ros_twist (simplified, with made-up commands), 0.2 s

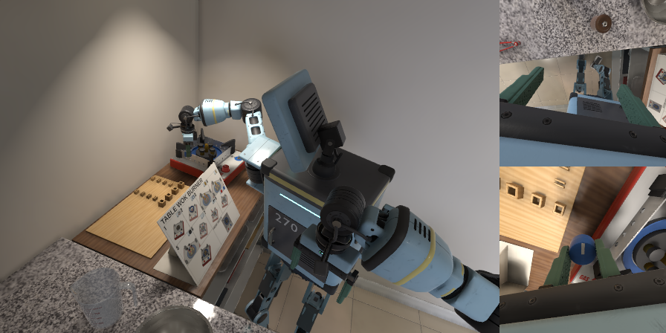R -26 -737 1074, -1 0 -100, -58 -81 0, 36. L 327 165 1287, 0 0 -100, 0 -100 0, 110. Base. Camera 759 267 1825, -67 -51 -54, -65 75 10

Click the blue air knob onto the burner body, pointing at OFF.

right_twist: {linear: {x: 0.000, y: 0.000, z: 0.000}, angular: {x: 0.00, y: 0.00, z: 0.00}}
right_gripper: {position: 0.000}
left_twist: {linear: {x: 0.000, y: 0.000, z: 0.000}, angular: {x: 0.00, y: 0.00, z: 0.00}}
left_gripper: {position: 0.110}
cmd_vel: {linear: {x: 0.000, y: -0.001}, angular: {z: -0.60}}
